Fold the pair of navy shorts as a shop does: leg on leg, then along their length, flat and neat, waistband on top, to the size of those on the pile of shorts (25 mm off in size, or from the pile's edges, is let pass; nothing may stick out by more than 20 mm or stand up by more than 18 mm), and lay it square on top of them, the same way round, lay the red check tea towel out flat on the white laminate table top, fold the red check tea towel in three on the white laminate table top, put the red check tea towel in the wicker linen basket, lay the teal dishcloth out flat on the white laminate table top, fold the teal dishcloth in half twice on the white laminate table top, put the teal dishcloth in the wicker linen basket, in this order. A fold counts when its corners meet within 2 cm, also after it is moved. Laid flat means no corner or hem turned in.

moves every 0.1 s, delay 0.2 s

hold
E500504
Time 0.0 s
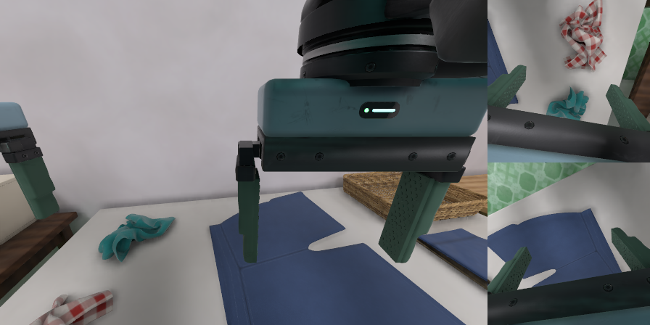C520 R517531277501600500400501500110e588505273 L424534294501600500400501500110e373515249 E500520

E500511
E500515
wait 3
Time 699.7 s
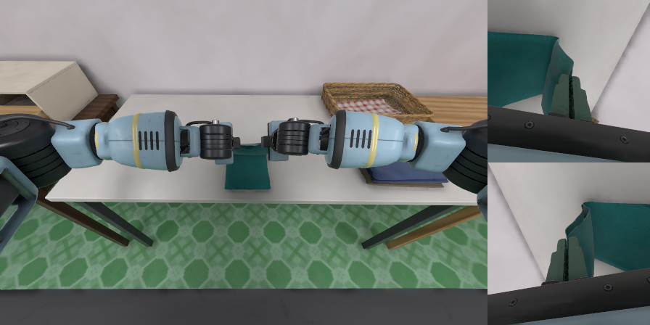C550 R522605359488571569504570428003e598549292 L488603355506571570496430572003e412549297 E500550

R501511489506500500500 L501511489505500500500
R500512489506500500500 L501512489505500500500
R501511489506500500500e502510497 L500511489506500500500
R501511489506500500500 L501511488506500501500
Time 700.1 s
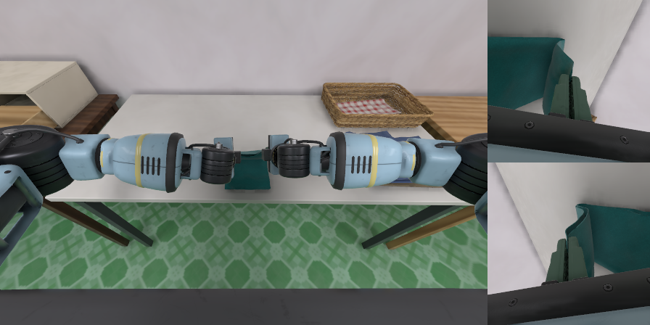C550 R522610353487564576503577436003e600554290 L488608349505564577497423564003e412554297 E500550

R501511489506500501500 L501511488507500501500e503509500
R500511489507500501500 L501512489507500500500e504508500
R501511489507500500500 L501512489506500500500e503511498
R500511490506500500500 L501511489506500500500
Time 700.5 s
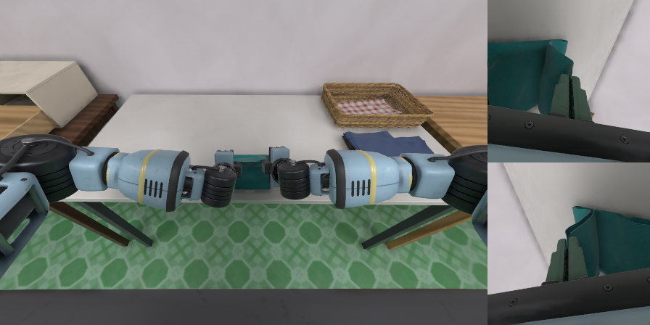C550 R523614349487558581503581442003e601559289 L488612345505557582497418558003e412558296 E500550

R500512490505500500500 L501512489506500501500
R500512490505500500500 L500512490506500501500
R501509492505500500500 L500509492504500500500
R500506493504500500500 L500506494503500500500
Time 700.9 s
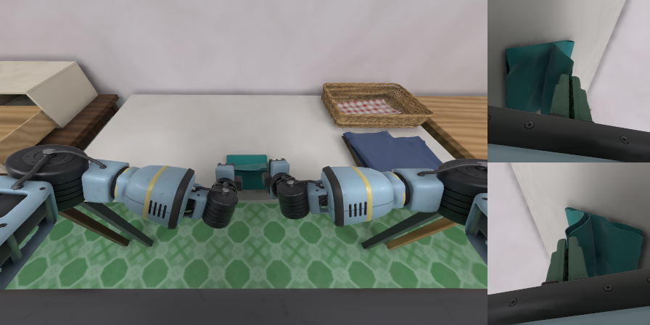C550 R523620344487549586503587450003e601565287 L489618340504549587498413549003e414564295 E500550

R500503497 L501504496502500500500
hold
R500500500
hold
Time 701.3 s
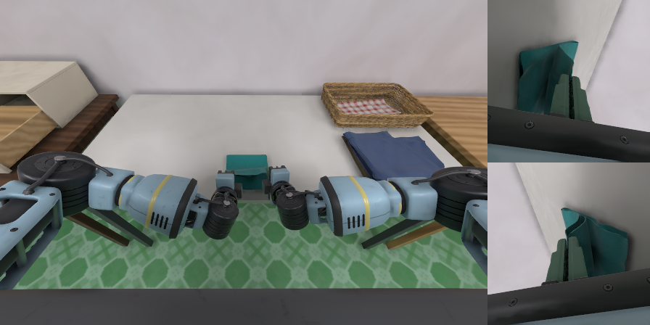C550 R523622341487545588503589454003e601569286 L489621337504545589498411545003e415567294 E500550

hold
R501502499501500500500 L500501500501500500500
R501504498502501500500 L500503499502501500500
R501506496503501500500 L500506497503501500500
R500507495504502501500 L500508496504502500500
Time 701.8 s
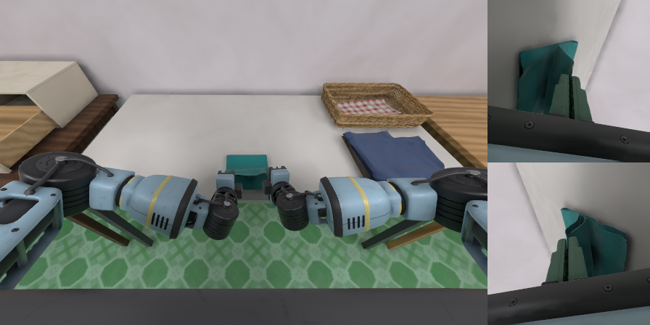C550 R523622341487545588503589455003e601570285 L489621337505544590498410544003e415568294 E500550

R500509494505502501500 L500509495504502500500
R500508494505502500500 L500508495504502500500
R501508494504501500500 L500508495504501501500
R501508494504501500500e496507499 L500509496504501500500
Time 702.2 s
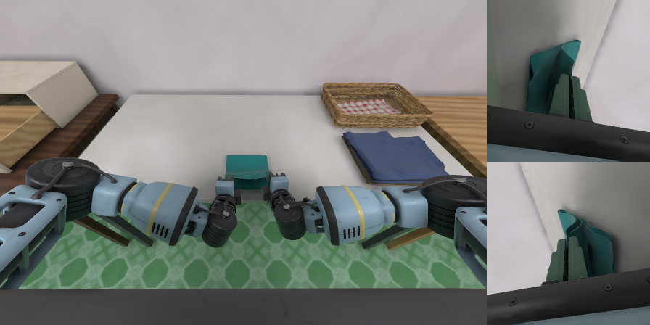C550 R523626339489539591501592461003e600574284 L489624336507539592499408539003e415570293 E500550

R500509494503501500500 L501508496503501500500
R499508495503501500500 L500508496503501500500e503504500
R501507496503501500500 L500506497503501500500
R501506497 L500505498
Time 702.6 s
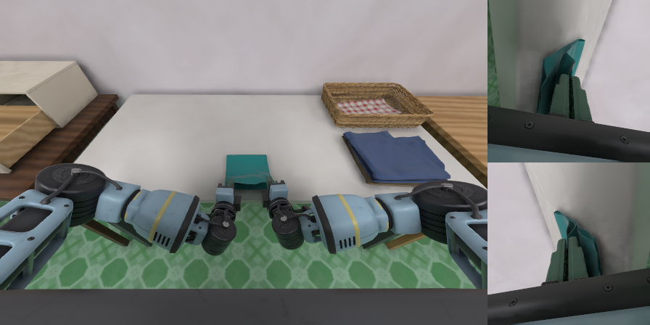C550 R523629336491535593500594465003e598577283 L489627333508535593500406535003e416574292 E500550

R500503498
hold
hold
hold
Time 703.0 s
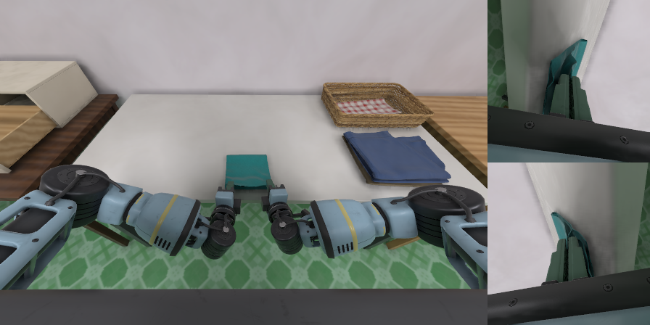C550 R523631335491533594500594467003e597580283 L489629333509533594500405533003e417575292 E500550

R500498500501500500511 L500499500501500500511
R500497500502500500500 L500497500502500500500
hold
hold
hold
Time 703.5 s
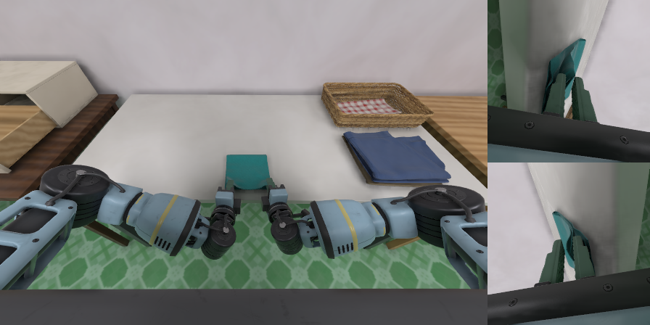C550 R523630335491531595500595468014e597580282 L489628333509531595500405531014e417575292 E500550

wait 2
R500500498 L500500497
R500500494 L500500493
R500500490 L500501490
R500501487 L500501488
R501501486 L500501486
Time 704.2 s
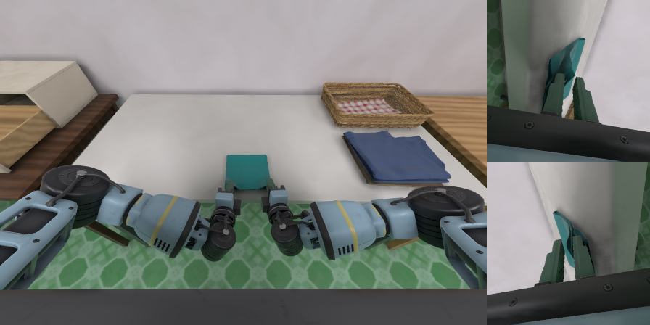C550 R523630334491531595500595469014e598580282 L489628331509531595500405531014e417575292 E500550

R501501486e500502498 L500501485
R500500486e499502499 L500501486
R499500486499500500500e500503498 L500500486499500500500
R500500486498500500500e501503498 L500499486
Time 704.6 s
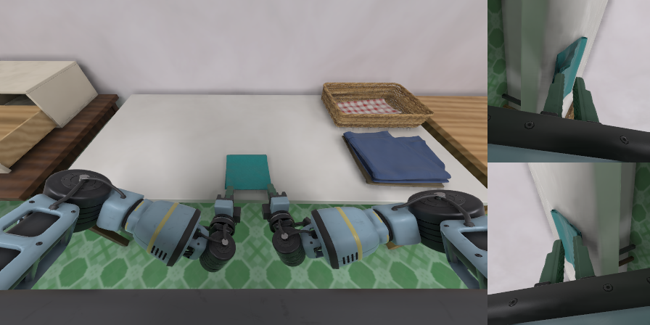C550 R523630328491531595500595469014e598582281 L489629326509531595500405531014e417577291 E500550

R500499487498500500500e501502498 L500498487498500500500
R500499489e500502498 L500499489
R500499492499500500500 L500499492499500500500
R500500496
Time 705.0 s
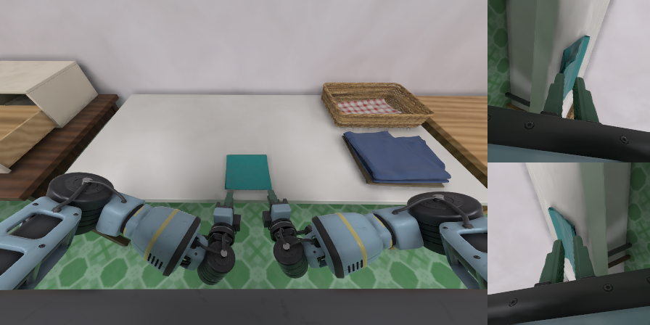C550 R523630323491533594500594467014e599583280 L489628320509532594500405532014e417579290 E500550

hold
hold
R500498502496501500486 L500498501496500500486
R500495504492500500500 L499495503492500500500
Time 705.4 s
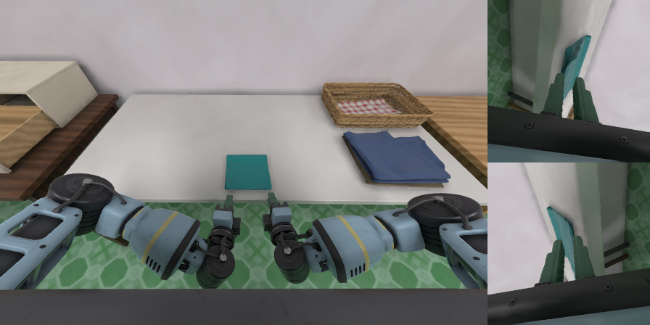C550 R523630320491534594500594466014e599583280 L489628317509534594500406534014e417579290 E500550

R499492506488500500500 L498492504487500500500e491483505
R498490507484500500500 L497491505484499501500
R499488509482500501500 L498490505483499501500
R499489509482500501500e506476509 L498490506483500500500
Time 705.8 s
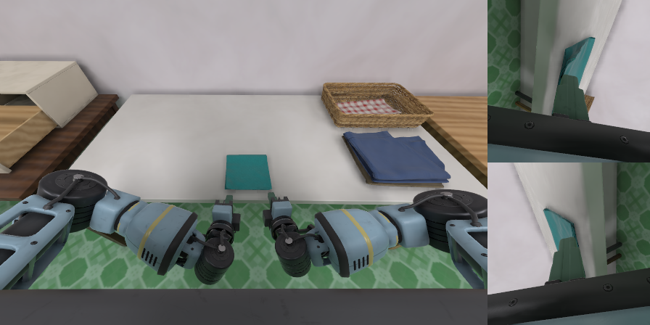C550 R523629321491541591500591458000e600580281 L488627318509541591500409541000e415575291 E500550

R498491510483500500500e503476510 L498491508482500500500
R498493511483500500500e501479508 L498494508482500501500
R499497510482500500500e500482507 L499497508483500501500
R499501509482500500500e498484507 L499500507483499501500
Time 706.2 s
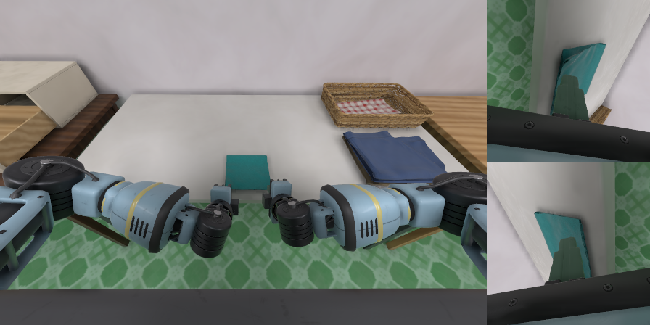C550 R522624325491563577499577437000e602570285 L488622321508563577501422563000e410567293 E500550

R499503509482500499500 L500502507482499501500
R498503511482500499500 L500501509482499501500
R498503512482500500500 L500502509482500501500
R499504512483501500500 L500502509483500501500e505490504
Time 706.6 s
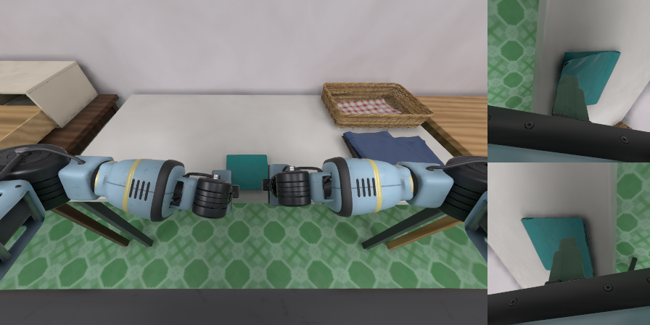C550 R522623330491583556500556417000e601563288 L487622325506583556501444583000e409561294 E500550

R499503512483501499500 L500502509483499501500
R498503511482500499500 L501502509483499500500
R498502509482500499500 L500502508482500500500
R499503507483500500500 L500502506483500501500
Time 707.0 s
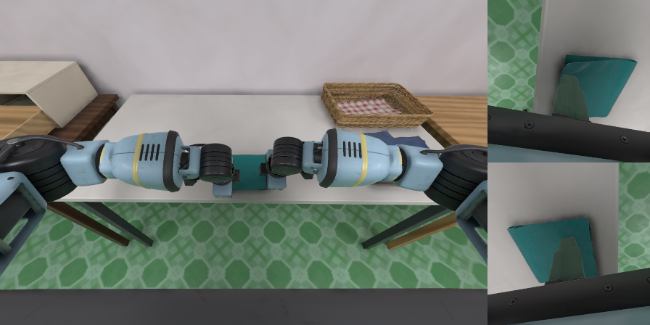C550 R521625335493594533499533406000e596560291 L487623329504594533502467594000e411558296 E500550

R499509507486500499500 L500505505486499502500
R499515507489500499500 L500509505489499502500
R499516504492501499500 L500511504492500502500
R500514502495501499500 L500509502495500502500
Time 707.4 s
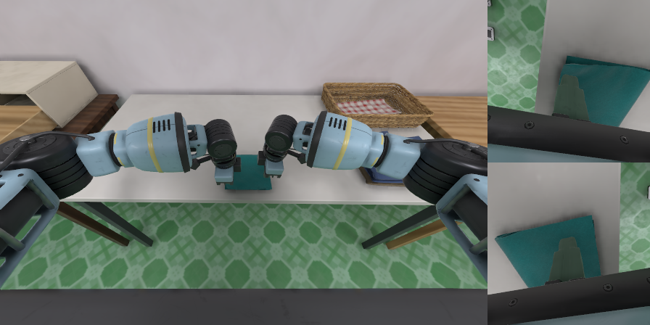C550 R521626339493599511499511401000e589560294 L488623331504599511502489599000e416558297 E500550

R501508500498500499500 L500505500497500502500
hold
R500500500
hold
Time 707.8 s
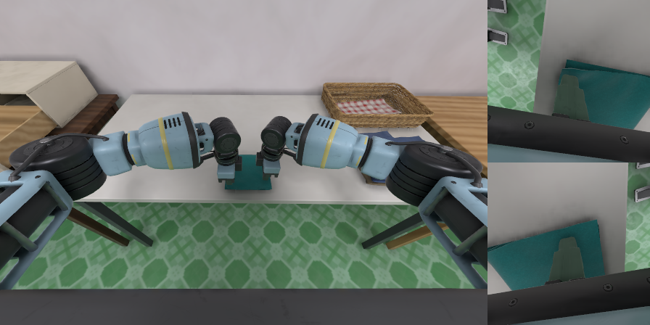C550 R521632340495600500499500400000e584563295 L488627333500600500501500600000e421560298 E500550

L500501500
R500501500 L499503500
R500503500 L498506500
R500503500 L497507500
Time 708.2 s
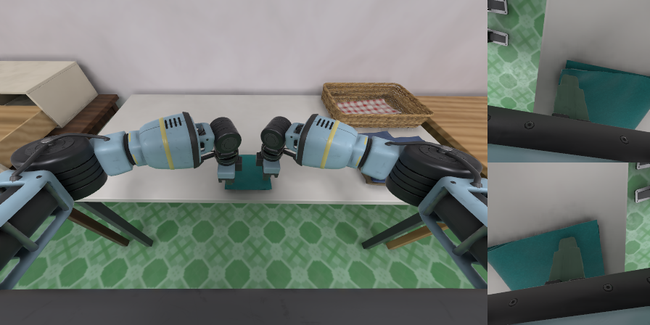C550 R521633340495600500499500400000e584563295 L487628333500600500501500600000e421560298 E500550

R500503501 L497508500
R500503501 L497508500
R500503500 L498508500
R500503499 L498507500
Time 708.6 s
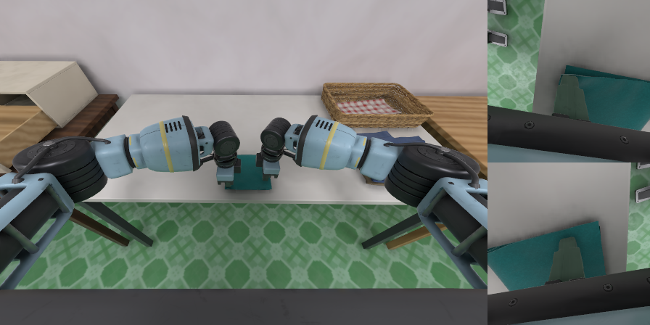C550 R521634341495600500499500400000e583564295 L486630333500600500501500600000e420561297 E500550

R500503500e500498501 L498507500
Le499499500
hold
L500499501
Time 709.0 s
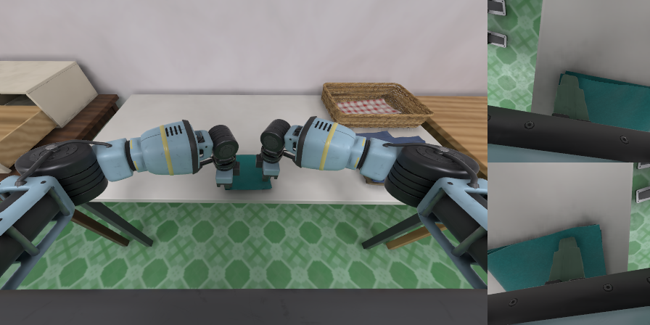C550 R521635341495600500499500400000e583564295 L485634333500600500501500600000e420563297 E500550

hold
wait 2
L500501500
R500501500 L500502500
L499503500
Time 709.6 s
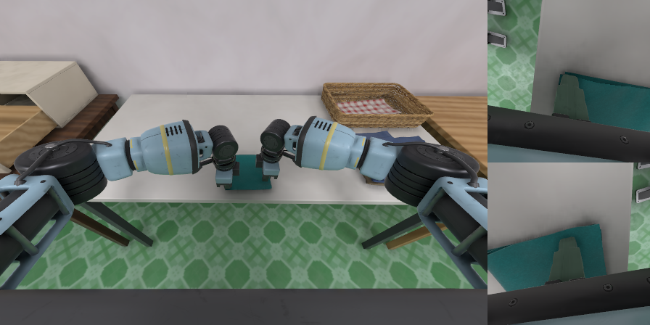C550 R521635341495600500499500400000e583563295 L485634333500600500501500600000e420562297 E500550

L499503500
L499503500
L499503500
R500502500
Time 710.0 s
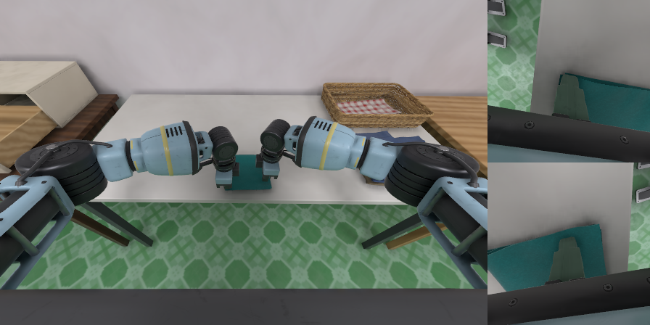C550 R521635341495600500499500400000e583563295 L485635333500600500501500600000e420563297 E500550

L499503500
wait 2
L499500500
R500501500 L499497501
L500493501
L500489502
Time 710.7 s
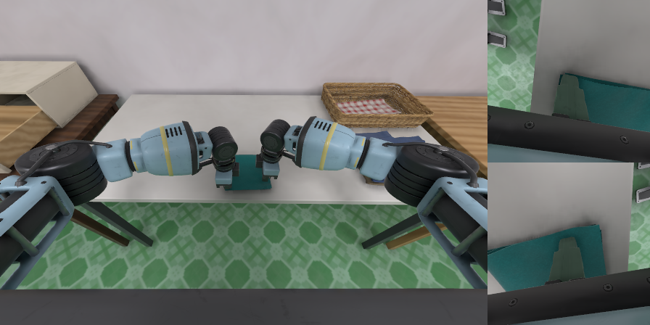C550 R521635341495600500499500400000e583563295 L485635333500600500501500600000e420563297 E500550

L501489504
L501491507
L501495509
L501497511
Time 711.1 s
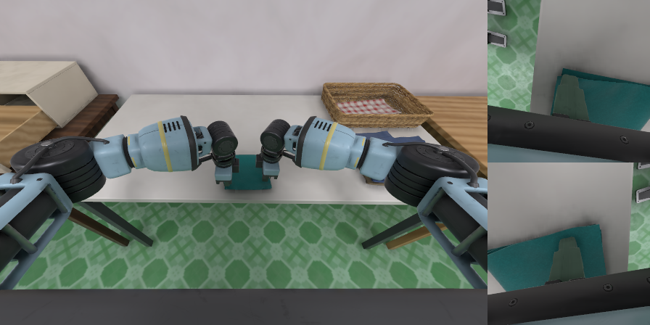C550 R521635341495600500499500400000e583563295 L485631334500600500501500600000e420561297 E500550

L501499513
L502499513
L501499510
L501499507
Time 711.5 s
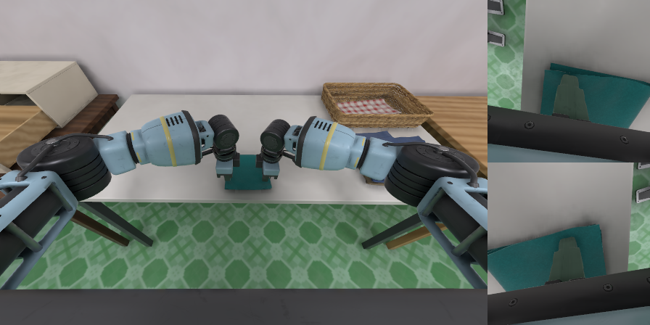C550 R521635341495600500499500400000e583563295 L486630339500600500501500600000e422560298 E500550

hold
hold
hold
L500503500
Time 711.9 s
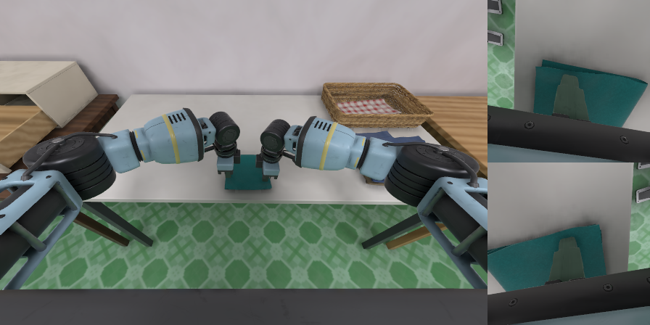C550 R521635341495600500499500400000e583563295 L486629341500600500501500600000e425560298 E500550

L500506500
L500508500
L500507501
L500507500
L500507500
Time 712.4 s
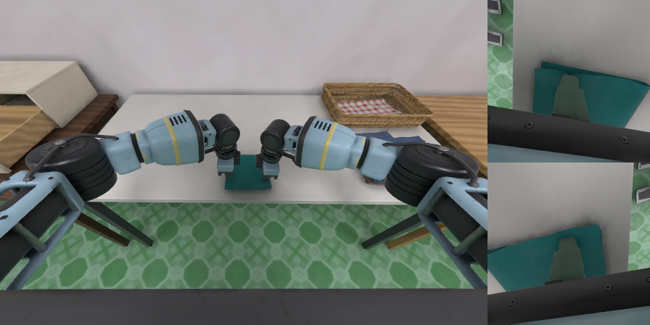C550 R521635341495600500499500400000e583563295 L486631341500600500501500600000e425561298 E500550

L499508500
L499507500
L500504500
Le500497501
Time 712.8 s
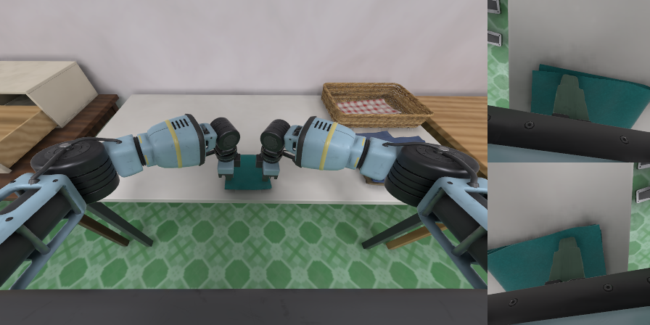C550 R521635341495600500499500400000e583563295 L486634341500600500501500600000e425563298 E500550

hold
hold
R500501497 L500501497
R500501493 L500501493
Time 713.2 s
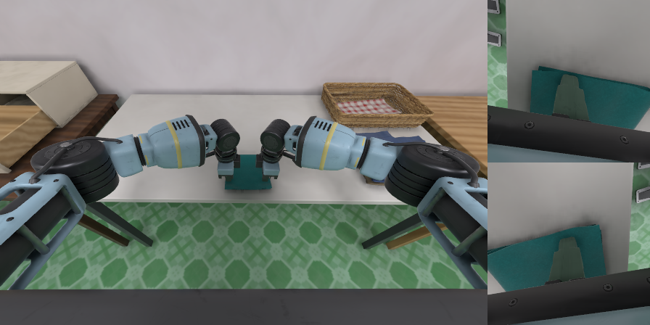C550 R521635341495600500499500400000e583563295 L486635341500600500501500600000e425562298 E500550

R500501488 L500501489
R500501485 L499501486
R500502484 L499501484
R501502484 L500501484
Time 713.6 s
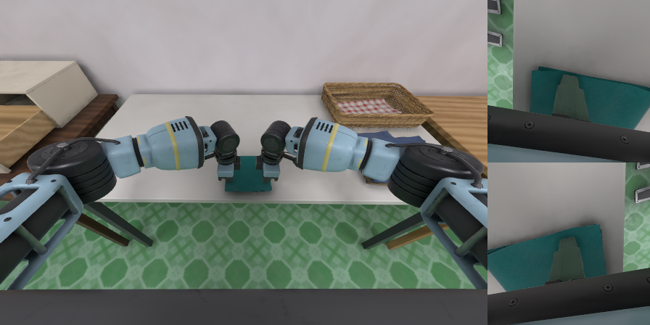C550 R521635338495600500499500400000e585563294 L486635339500600500501500600000e424563298 E500550

R500501484 L500501484500500500500
R500501484 L500501484
R500502484 L500501485
R500502484 L500501485
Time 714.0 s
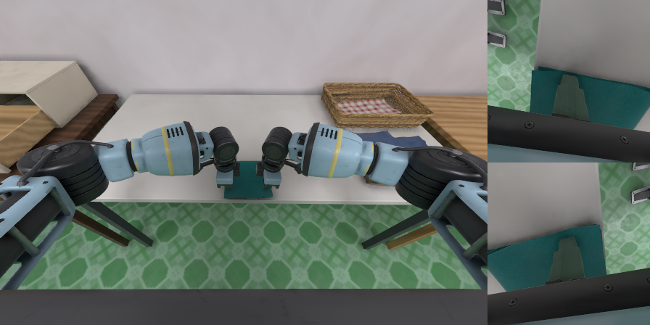C550 R521635331495600500499500400000e588564293 L486635332500600500501500600000e420563297 E500550

R500501487 L500501487
R500501491 L500501491
R500502495 L499501496
hold
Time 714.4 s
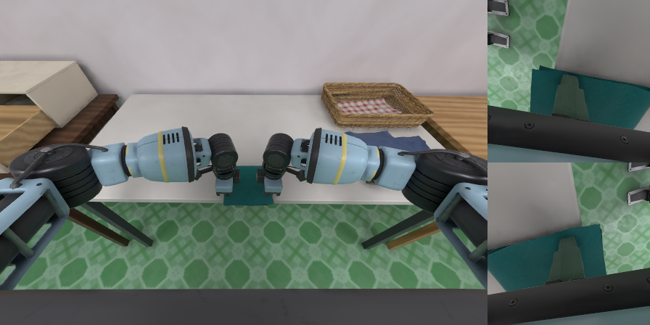C550 R520635325495600500499500400000e591565292 L486635326500600500501500600000e417564296 E500550

L500501500
hold
hold
R500494499e502494501 L500494499e498493501
R501487499500500501500e504491501 L500487499500500499500
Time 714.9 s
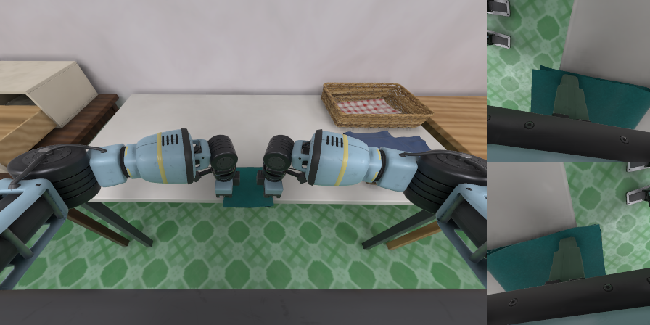C550 R521635324495600500499500400000e592565292 L486635324500600500501500600000e417564296 E500550

R501483499e505491500 L500482500
R500485499500500501500e504493500 L501484499500500499500
R500490500 L501490499
hold
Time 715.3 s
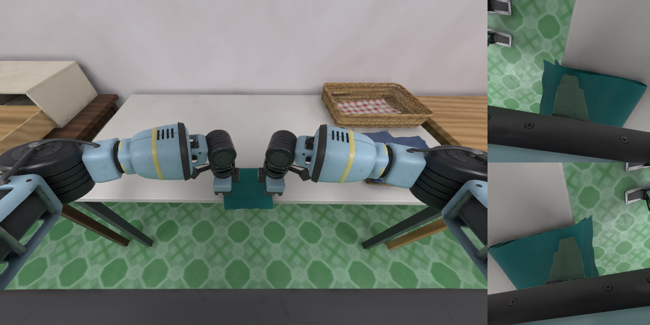C550 R521630323494600500499500400000e593562292 L486630324501600500501500600000e415561296 E500550

hold
hold
R500500498503500500540 L500500498504500499540
R500500495508500500500 L500500495508500499540
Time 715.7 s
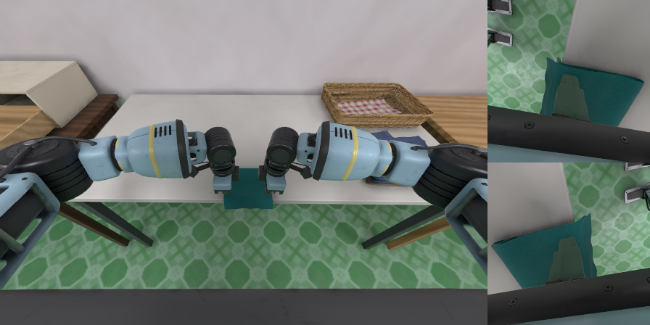C550 R521628323493600500499500400000e594561292 L486628324501600500501500600000e415560296 E500550

R501500491513500500500 L500500491512501499540
R502499489516500500500 L501499489516501499500
R502499488517500501500 L501499488517500499500
R501499489517499501500 L501498488517500499500
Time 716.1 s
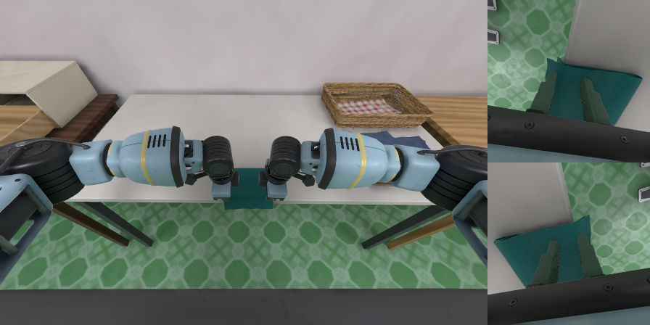C550 R521628320494599514499514401033e596561291 L486628321503599514502486599040e412560295 E500550

R501499488518499500500 L501498488518501499500
R502498489518500500500 L501498488518501499500
R502498489517500500500 L501498488517501498500
R501498489517500500500e501509497 L501498489517501498500
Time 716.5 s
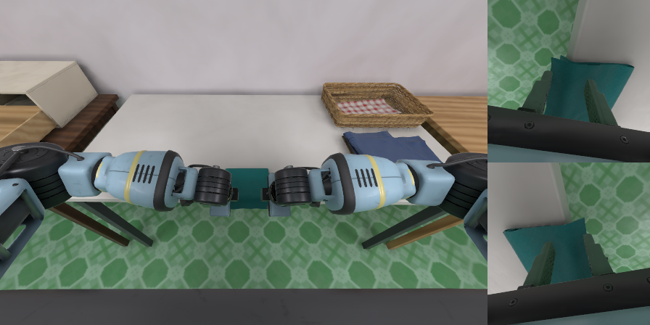C550 R521627316493593536500537407040e601563288 L486627317504593537502463593044e409561294 E500550

R500499491518500500500e497510498 L500500490518500499500
R500501492518500500500e496514497 L501501491518500499500
R501504492518500500500e495518496 L501504492518501499500
R501507493518500500500e494519496 L501505493518501500500
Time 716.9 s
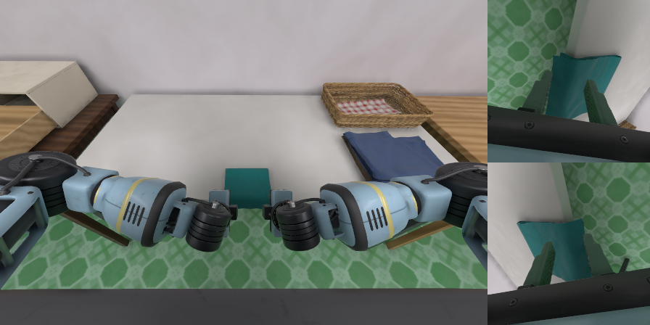C550 R522627311492578562499562422040e601567286 L486627311507578562501438578044e409566293 E500550

R501508494518500500500 L501507494518501500500
R501508495518500500500 L501508495518500500500e514516498
R501509495518500500500 L501509495518500499500e515518497
R501509495518500500500e493525489 L501508495518501499500e511523492
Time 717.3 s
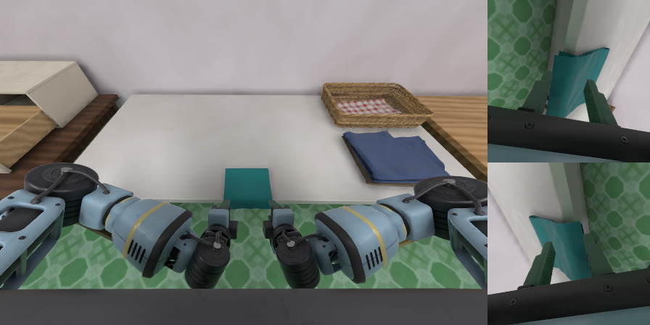C550 R522629308492559580499580440040e598575285 L487629308509559580501419559044e413573292 E500550

R501509495518500500500e496529484 L500508495517501500500e506528487
R500508495517500500500e497528482 L501507495517500500500e505529484
R500507496514500500500e498522484 L501506495514500499500e504524486
R500505497510500500500e498515488 L501504496510501500500e502516490
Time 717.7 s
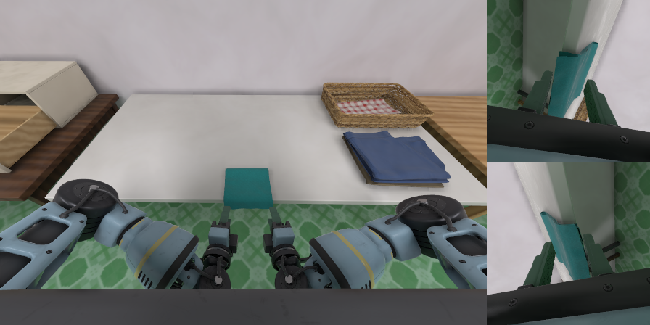C550 R523633306493539592499592461040e595586280 L487632306509539592501408539044e418582288 E500550

R501502498506500500500 L500503498505501500500
R500501499 L500501499502500500500
R500500500 L500500501
hold
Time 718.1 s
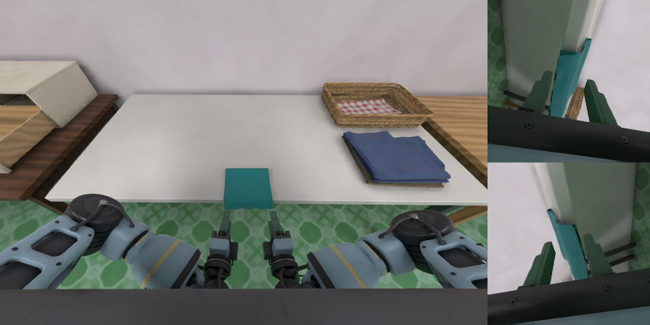C550 R523635304493524597499597476040e594593275 L487634305510524597500403524044e419590284 E500550

L500500500
hold
R500500501501500500518 L499501501501500500514
R500502503503499500500e501504496 L499502503503500500500e498504496
R499503505506499500500e501509491 L498503505506500500500e496509492
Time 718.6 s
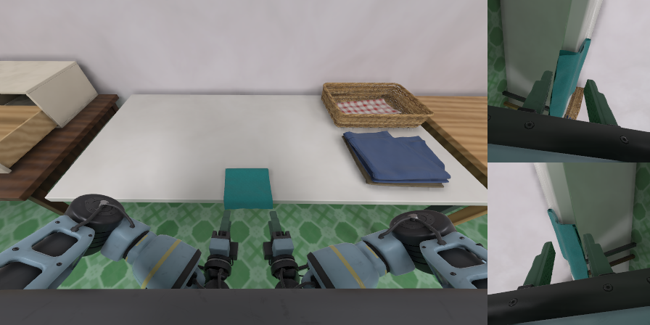C550 R523635304493524597499597476040e594593275 L487634305510524597500403524044e419590284 E500550

R500504507509500500500e500513488 L497505506509500500500e495512489
R500505508510500500500e499513488 L496505508510500500500e495512489
R499504509510500500500e497511491 L497505510510500500500e497510491
R499503510507500500500e497506495 L498503511507500500500e498507493
